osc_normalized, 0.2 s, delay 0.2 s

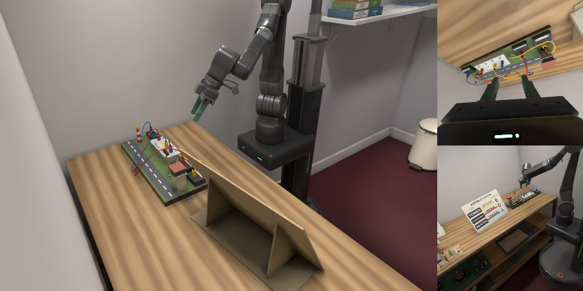R 489 62 223, 49 -20 -85, 37 93 -1, 50. Base. Camera 947 947 690, -45 -72 -52, -83 55 -4

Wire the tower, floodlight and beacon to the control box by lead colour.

[0.000, 0.000, 0.000, 0.000, 0.000, 0.000, 0.10, 0.000, 0.000, 0.000]
